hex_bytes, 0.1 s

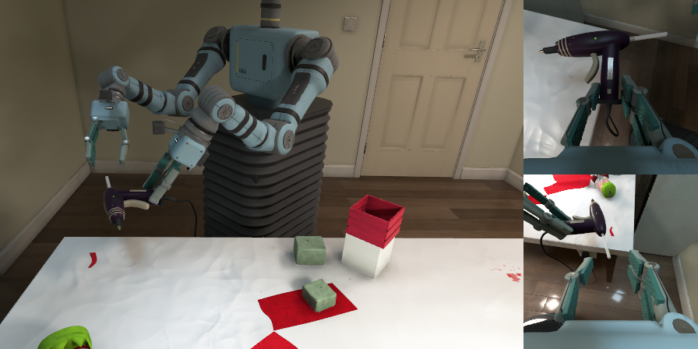R -353 344 818, 13 62 -77, -98 -4 -20, 58. L -212 378 717, -56 82 -14, -30 -4 95, 35. Camera 485, 2 42 91, 100 -5 0

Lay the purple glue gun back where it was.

80080080080080080084E8176E577188C846773D8E
